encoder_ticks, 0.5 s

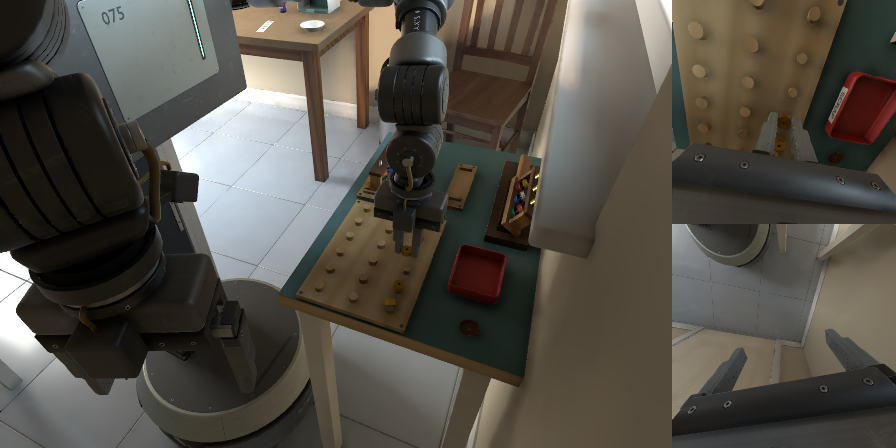R joints 132 46 -126 110 -77 24 -150, 480 -371 272, 0 0 -100, 88 47 0, 110. L joints 94 5 -116 87 -65 5 86, 528 64 50, 1 0 -100, 100 7 1, 19. Torso joints 689. Camera 696 -455 588, -39 64 -66, 88 48 -5
3547,2577,611,3304,1175,2325,342,110,3121,2107,733,3035,1308,2108,3029,19,689

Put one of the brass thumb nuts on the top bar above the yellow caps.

3548,2577,611,3304,1175,2326,342,110,3176,2301,727,3303,1298,2051,3077,0,689
